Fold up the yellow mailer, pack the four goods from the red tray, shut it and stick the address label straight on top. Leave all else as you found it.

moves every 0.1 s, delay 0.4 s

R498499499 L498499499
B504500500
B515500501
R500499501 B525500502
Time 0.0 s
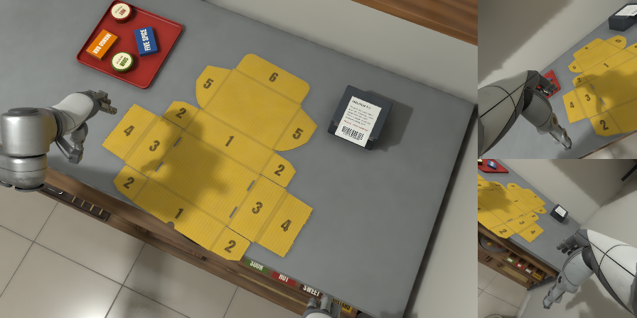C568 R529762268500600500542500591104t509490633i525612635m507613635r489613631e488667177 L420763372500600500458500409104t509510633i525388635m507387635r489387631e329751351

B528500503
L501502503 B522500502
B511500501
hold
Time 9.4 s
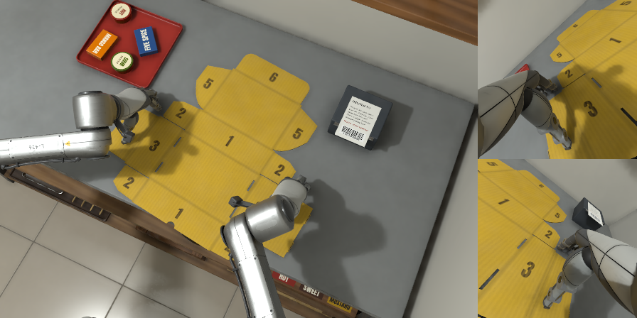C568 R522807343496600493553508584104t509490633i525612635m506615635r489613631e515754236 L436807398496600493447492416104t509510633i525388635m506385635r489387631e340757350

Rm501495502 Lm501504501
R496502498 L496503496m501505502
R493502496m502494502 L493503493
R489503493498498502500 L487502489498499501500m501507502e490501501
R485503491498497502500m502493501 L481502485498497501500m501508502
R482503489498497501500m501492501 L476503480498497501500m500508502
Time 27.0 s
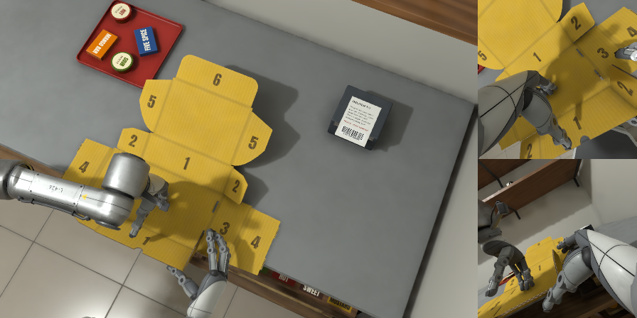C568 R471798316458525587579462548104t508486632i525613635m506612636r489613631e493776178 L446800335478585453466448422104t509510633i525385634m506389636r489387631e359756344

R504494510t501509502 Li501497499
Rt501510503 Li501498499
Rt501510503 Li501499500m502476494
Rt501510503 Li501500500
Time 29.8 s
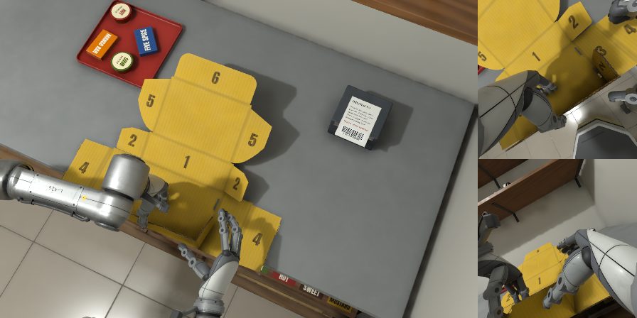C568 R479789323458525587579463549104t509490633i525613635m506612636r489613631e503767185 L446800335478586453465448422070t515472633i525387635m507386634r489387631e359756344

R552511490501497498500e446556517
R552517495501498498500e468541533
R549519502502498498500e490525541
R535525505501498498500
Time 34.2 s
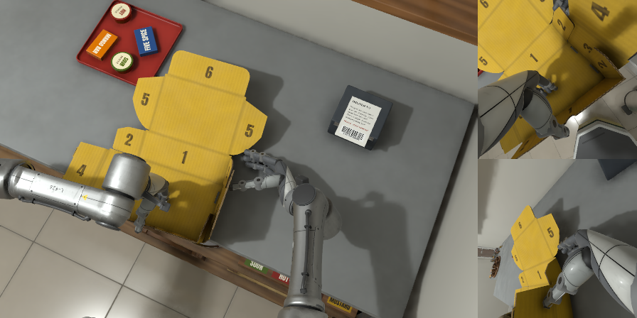C568 R499795363404518519526553580104t509490633i523614634m506612636r489613631e514742254 L446800336479586454466449421093t511494634i525387635m506382633r489387631e359756344

R481495470506501499500
R482496473506501500500
R481497478504501500500i498492502
R481498483502501501500i498492503
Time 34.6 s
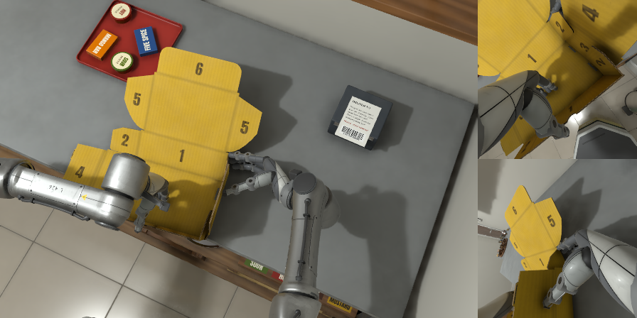C568 R493793359402518504512551585104t509490633i525614634m506612636r489613631e513742256 L446800336479586454466449421094t511494634i525387635m505381633r489387631e359756344

R478499490501502501500t500501500i498490504m500491502
R474500497500504502500i498486505m500488503
R473504500502505502500i498484505m500484503
R474507501505504500500t500498500i498484505m501483503
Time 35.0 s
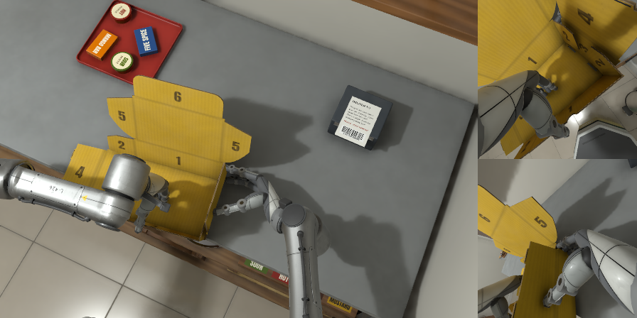C568 R488791348403520511518543589104t509491633i527617633m507620634r489613631e520740238 L446800336479586454466449421094t511494634i525387635m505381633r489387631e359756344

R477510507505501499500i498483505m501483503
R480511514503498500500t500499500i498481506m501482503
R486510517501499500500i498479506m500485502
R492507517501503499500t501505501i497478506
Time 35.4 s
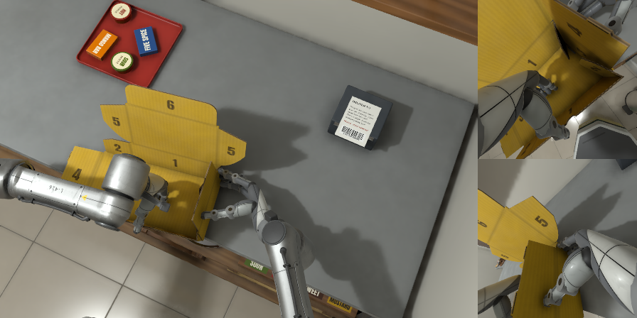C568 R483791346405521522529540587104t509492633i526618633m506621633r489613631e522738231 L446800336478586454467449421094t511496634i525387635m502385634r489387631e359756344

R499505516502508499500t501510504i497481505 L499512498493502500500
R504503516502513498500t502515506i498483504m500505500
R506502514503514498500t502519506i499490502m500510499
R505501511503512498500t503523507i501507498m500510499
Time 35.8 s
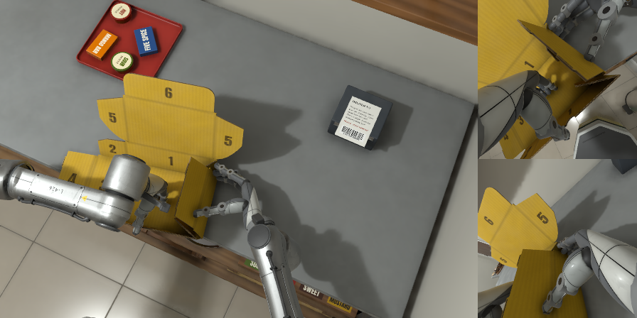C568 R480793351407522529535533587104t508482630i526616634m507607636r489613631e521741233 L445800335478586454467449421096t511498634i525387635m502385634r488387631e359756344

R503503508502508498500t503523508i501514497
Rt503522508i501514497
R499504503501503499500t503521507
Rt503522506
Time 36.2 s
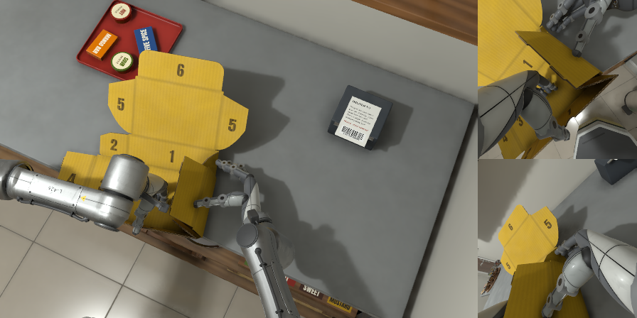C568 R483794357413523543549530582104t507479628i523596639m507607636r489613631e521738236 L446800336479586454466449421097t511498634i525387635m504383633r489387631e359756344

R497504504t503521506
Rt503521505
R496504503
R496504502501505498500t503519504 L497512498493503502500
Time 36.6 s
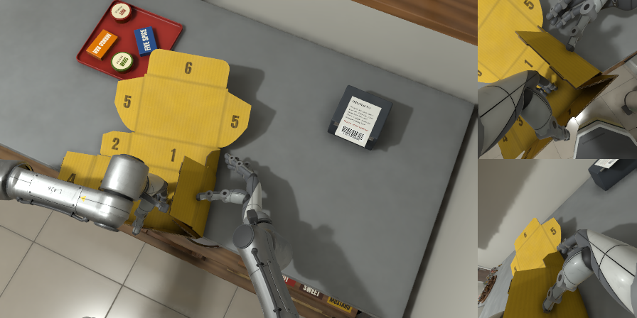C568 R485793358415523548553529580104t508486631i524611635m507612635r489613631e521736237 L446800335479586454466449421097t511498634i525387635m504382633r489387631e359756344

R496504500501506498500 L496512498493504502500
R495504497502507499500 L495512499493506501500
R494505495502509499500t502516503 L493512499493508501500
R494505493501510498500 L492513499493508502500
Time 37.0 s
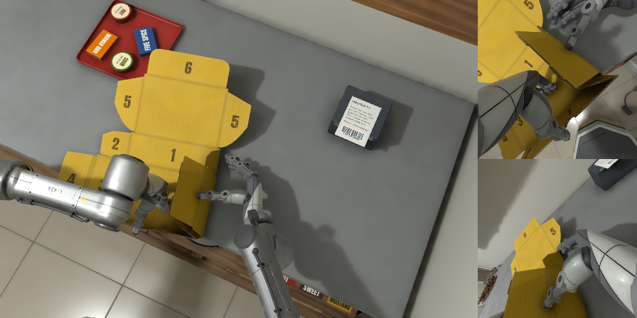C568 R485793358415523548553529580104t509490633i524611635m507612635r489613631e521736236 L446800335479586454466449421098t511499634i525387635m504382633r489387631e359756344

R494505492501510498500t502511502 L491513499493509502500
R494505491501509498500t501505501 L491513499493509502500
R495505490501508498500t500499500 L491513498493508503500
R495505491501507498500t499494499 L492513498493508503500
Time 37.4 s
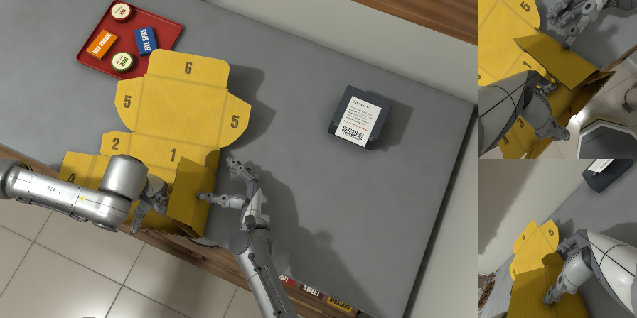C568 R485793356418522553558530576100t509495634i524610635m507612635r489613631e523731236 L445800335476586455461449423098t511498634i525387635m504381633r489387631e358756345

R496506493500506498500t498489498 L492513499493507503500
R496506494500504498500t498484497
Rt497480496 L494514499493503503500
Rt497476494 L494514499
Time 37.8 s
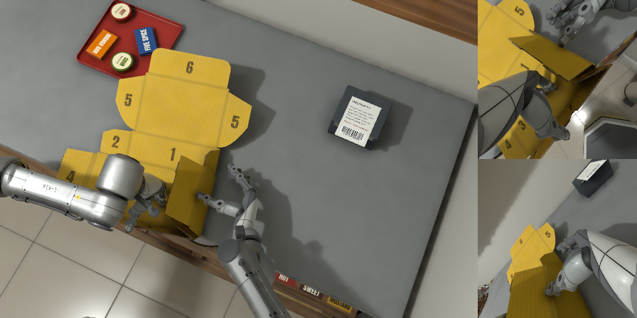C568 R484793352425522563566529569088t511507637i524610635m507612635r489613631e524724236 L442800336472586458454450427099t511498634i525387635m505378632r489387631e356755346

Rt496472493
Rt496470492
Rt496472492
Rt496473491
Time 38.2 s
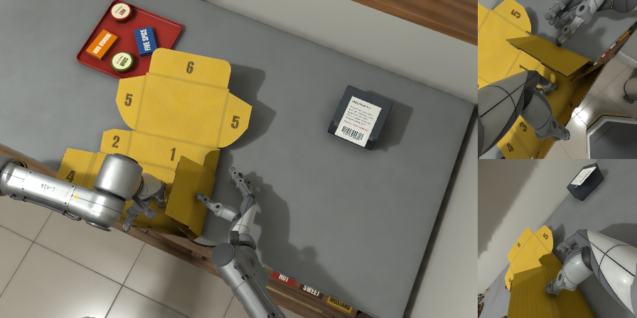C568 R484793351429522567571529565086t512509637i524610635m507612635r489613631e524723236 L442800335470587460450450430100t511498634i525387635m506377632r489387631e355755347

R496501502501496498500t497476491
R499496506501491498500
R504492511502488499500t498487495
R511492515502487499500t500499500
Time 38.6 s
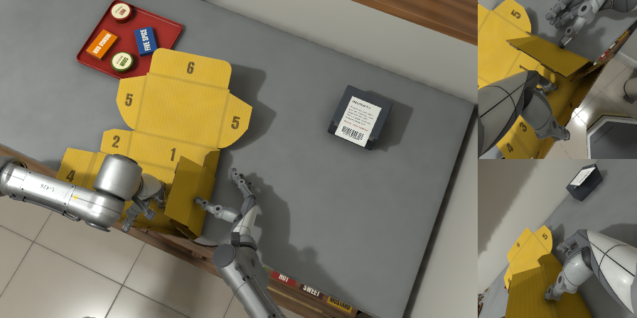C568 R485793350429523567571529565097t510498635i524610635m507612635r489613631e524723236 L442800335470587460449450430100t511498634i525387635m505377632r489387631e355755347

R518498517501490499500t501506503
R523507519501494500500t501510504e488545500
R522512523t501511504e485544509
R517513526502500500500t501511504e483538517
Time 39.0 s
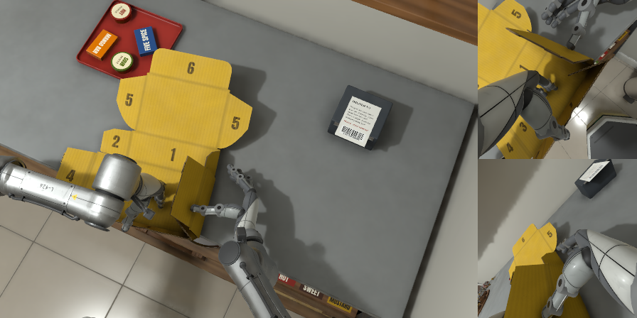C568 R485791352422522558562527574104t507476627i524610635m507612635r489613631e524726234 L441800336470587460449450430099t511498634i525387635m506377632r489387631e355755347

R512513526502501500500t501510504e483530521
R508512524502501500500t501509503e484522523
R503508516t501507502e490513517
R500503508501501500500t501504501e496504508
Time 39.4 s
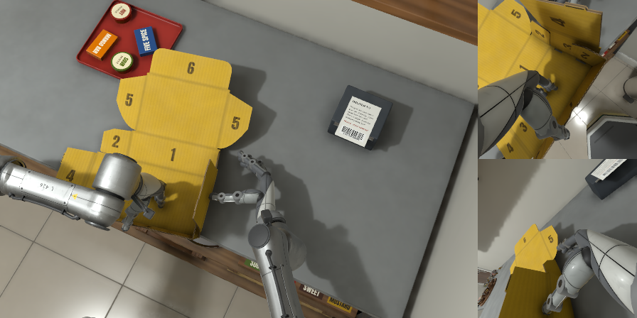C568 R493793360415522548553526581104t508484630i524610635m506612635r489613631e519744234 L441800336470586460449450430098t511497634i525387635m506378632r489387631e355755347

Rt500501500e499500503
Rt500499499
Rt500498499 Lt502490500
Rt500497499 Lt505470499
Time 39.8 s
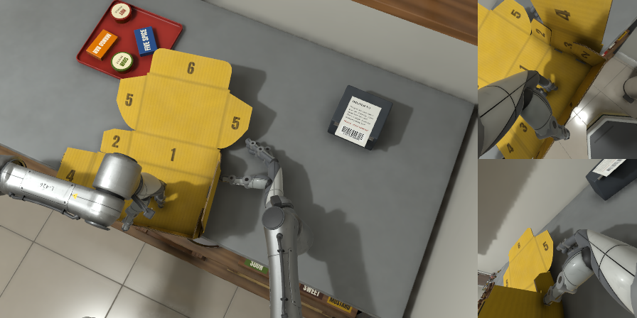C568 R497798369415520549553524581101t509495634i524610635m506612635r489613631e513754242 L441800336469586460449450430098t511497634i525387635m506378632r489387631e355755347

hold
Rt500497499
hold
Lt502490498
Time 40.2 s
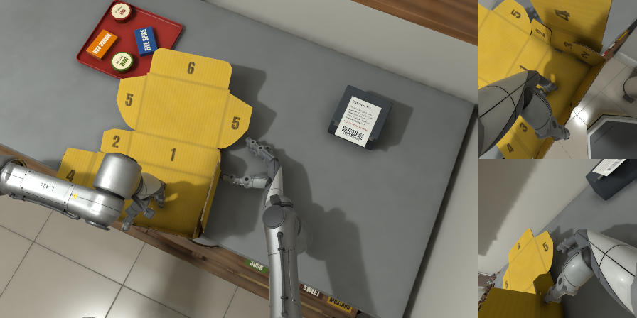C568 R497798370416520550553524581100t510496634i524610635m506612635r489613631e513754242 L441800336469586460449450430098t511497634i525387635m506378632r489387631e355755347

Lt502486497
Rt500501500
hold
hold
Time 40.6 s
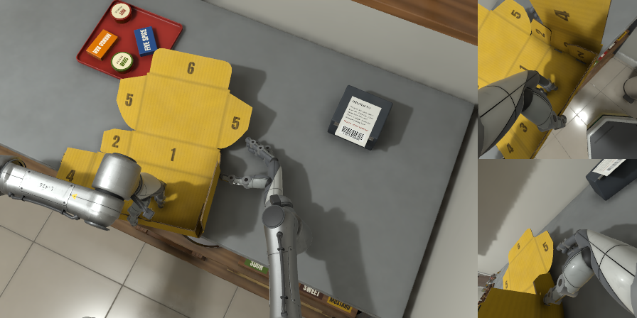C568 R497798370416520550553524581102t509494633i524610635m506612635r489613631e513754242 L441800336470587460448450430073t515472634i525387635m506378632r489387631e355755347

hold
hold
hold
hold
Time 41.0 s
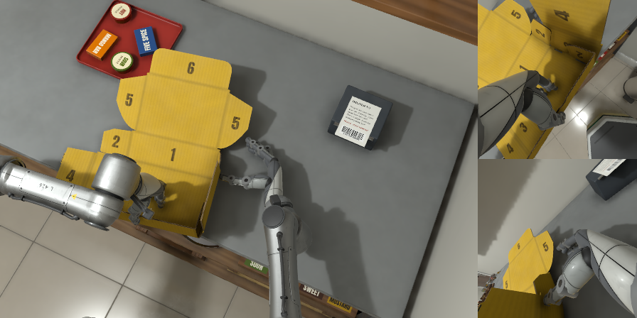C568 R497798370416520550553524581102t509494633i524610635m506612635r489613631e513754242 L441800336470587460448450430067t516465633i525387635m506378632r489387631e355755347

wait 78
Ri501509496m499516496r497517494
Ri501508497m499519495r497518493
Ri501508497m499517495r497518492
Ri501508497m500510497r499510495
Ri501508496m500507498
Ri501509496m500506499
Ri501511494m500505499
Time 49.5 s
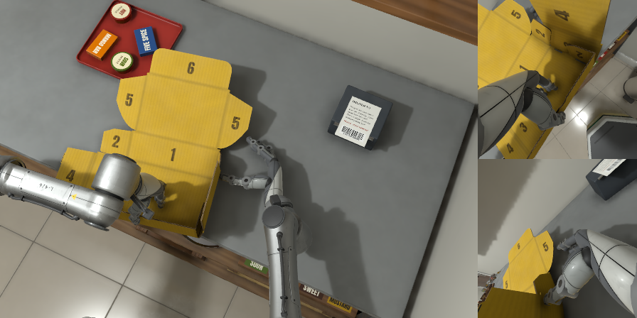C568 R497798370416520550553524581104t509494633i525614634m506625633r486627627e513754242 L441800336470587460448450430067t516466633i525387635m506378632r489387631e355755347

Ri501512493m500504499
hold
hold
hold
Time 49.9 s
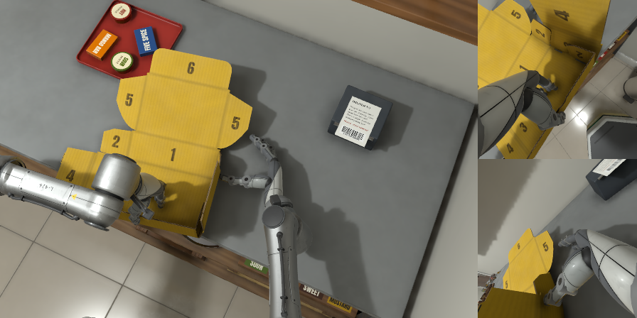C568 R497798370416520550553524581104t509493633i526624630m506637629r485636622e513754242 L441800336470587460448450430067t516466633i525387635m506378632r489387631e355755347

hold
R500501501
hold
hold
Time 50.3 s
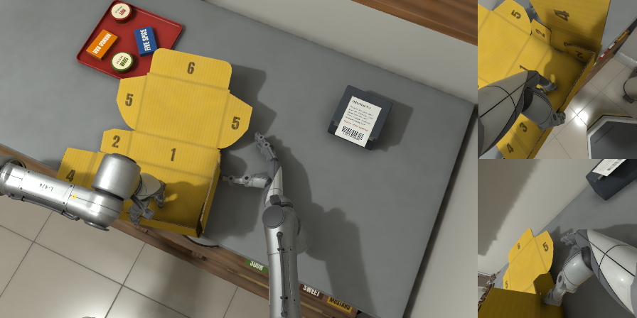C568 R497798370416520550553524581104t509494633i527636623m506641628r485636622e513754242 L441800336470587460448450430067t516465633i525387635m506378632r489387631e355755347

hold
R498500503500496500500
R496500505500492500500
R494501507500489501500
R493500507500487501500
R492500506500486501500
R492500506500487500500
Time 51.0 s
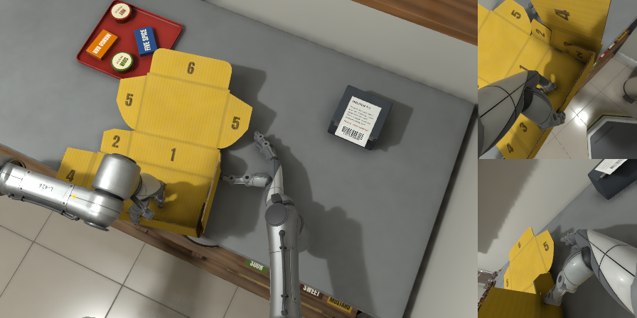C568 R497798370414520546550524583104t509494633i527636623m506641628r485636622e512755243 L441800336470587460448450430067t516465633i525387635m506377632r489387631e355755347

R492500506500487500500
R492500505500487500500
R492500504500488500500
R493500504500490499500i500501500
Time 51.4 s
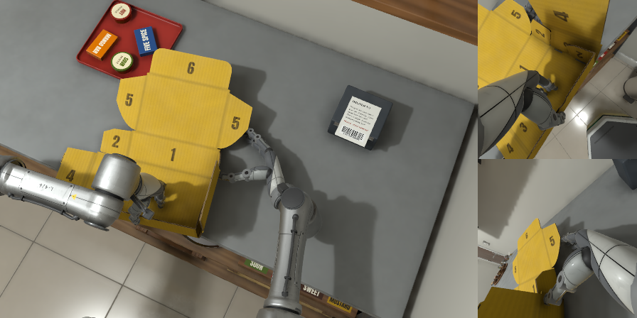C568 R494798372406518528532524591104t509494633i527636623m506641628r486636622e507758254 L441800336470587460448450430067t516465633i525387635m506378632r489387631e355755347

R495500502500494499500
hold
Ri501502498
Ri502507495
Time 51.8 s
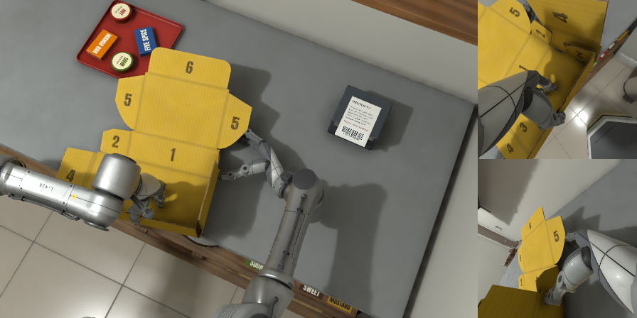C568 R491798373402518511515524596104t509494633i527636623m506641628r486636622e500755268 L441800336470587460448450430067t516465633i525387635m506378632r489387631e355755347

R499499501499500500500t500501501i501505496
R498498499497499500500t500500501i500501499
R495497497494497500500t500499500i499497502
R493496494491495499500
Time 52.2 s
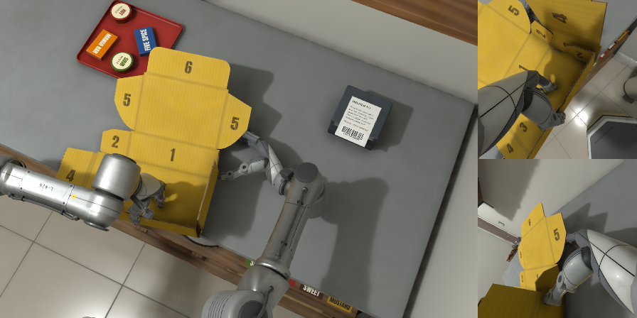C568 R490798373402518507512524596104t509494633i527635623m506641628r486636622e497753274 L441800336470587460448450430067t516465633i525387635m506378632r489387631e355755347

R491494492488493499500
R490492489487492500500t500498499
R489491486489493500500t500497499i500497502m500494503r499494503
R489491482493497500500t499496499r499493504
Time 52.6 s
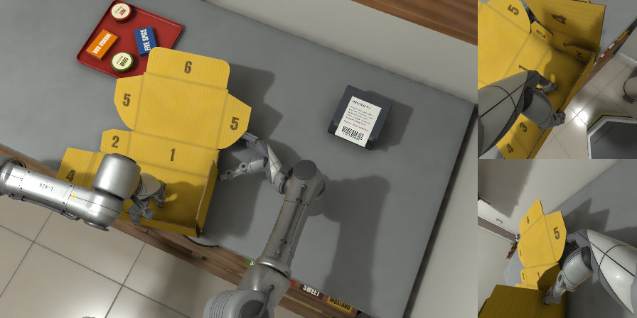C568 R489797372402519503509530595104t509494634i527634624m506641628r486637622e497752274 L441800336470587460448450430067t516465633i525387635m506378632r489387631e355755347

R491492478i500497502m500495502r500496502e523501465
R492494476501501500500e521502464
R493496478503501501500i500498501e515503466
R493497481504501501500
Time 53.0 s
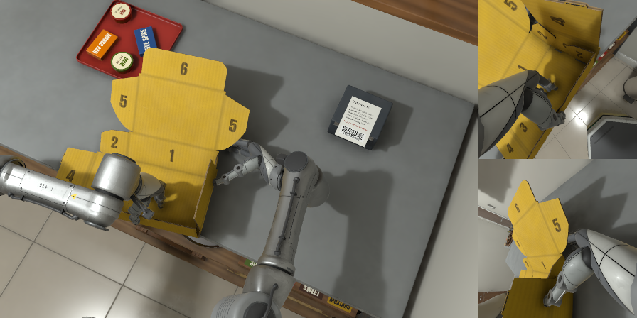C568 R485794366402519490500545589104t509491633i526632626m506638630r486633624e500749272 L441800336470587460448450430067t516465633i525387635m506378632r489387631e355755347

R494497485504501500500
R497499491t500501500
R498500497t500502500
hold
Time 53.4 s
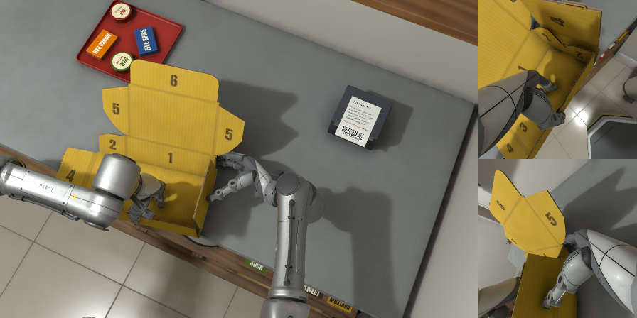C568 R482792356402519492501544590104t509489632i526630626m506635631r486631625e510749256 L441800336470587460448450430067t516465633i525387635m506378632r489387631e355755347

Rt500502500
Rt500503500
Rt501504500
Rt501504501
Rt501504501i500497501
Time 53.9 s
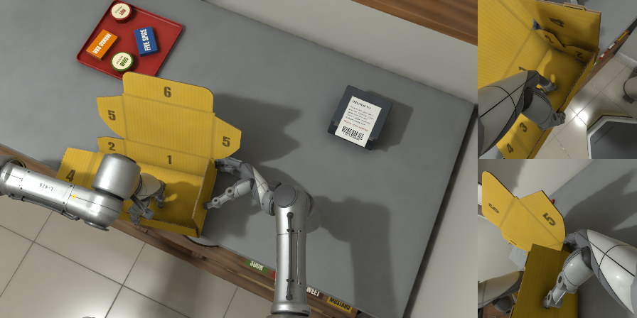C568 R481791353402519493502541591104t509491632i526631626m506635631r486631625e512750249 L441800336470587460448450430067t516465633i525387635m506378632r489387631e355755347

Ri500496502
Ri500496502
Ri500494503
Ri500493504
Ri500492504
Ri500493504
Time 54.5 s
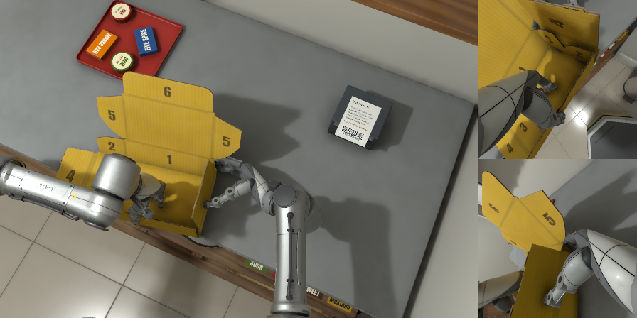C568 R481791353402519493501541591104t509494632i526629626m506635631r486631625e512750250 L441800336470587460448450430067t516465633i525387635m506378632r489387631e355755347

hold
hold
Ri501496501
hold
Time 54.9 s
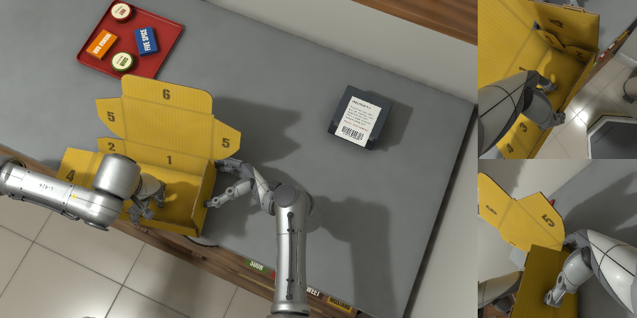C568 R481791353402519493502541591104t509494632i526626629m506635631r486631625e512750250 L441800336470587460448450430067t516465633i525387635m506378632r489387631e355755347

Ri501499500
R499500500500500500500i500499501
Ri500499500
R499500501i500497501
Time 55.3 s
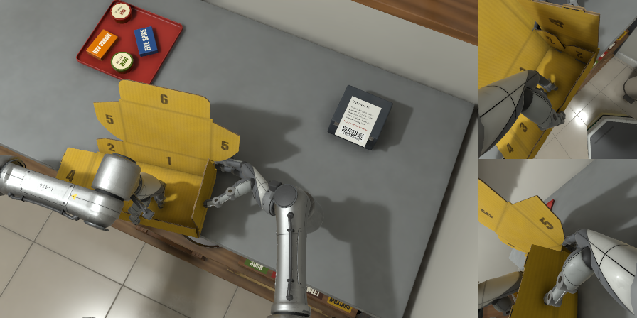C568 R481791353402519493502541591104t510494632i526623631m506635631r486631625e512750249 L441800336470587460448450430067t516465633i525387635m506378632r489387631e355755347

hold
Ri500495502
Ri500495503
Ri500494503
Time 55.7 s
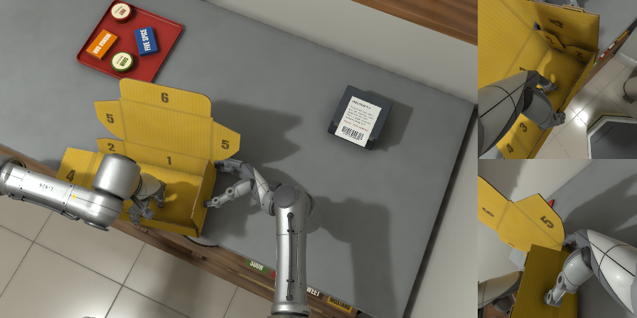C568 R481791353402519493502541591104t510495633i526624630m506635631r486631625e512750249 L441800336470587460448450430067t516465633i525387635m506378632r489387631e355755347

Ri500495502
Ri500497501
Ri500499500
Ri500498501
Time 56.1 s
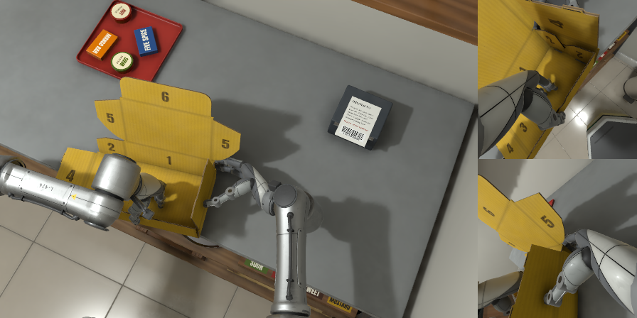C568 R481791353402519493502541591104t510495633i526622630m506635631r486631625e512750249 L441800336470587460448450430067t516465633i525387635m506378632r489387631e355755347

Ri500498501
hold
Ri500498501
hold
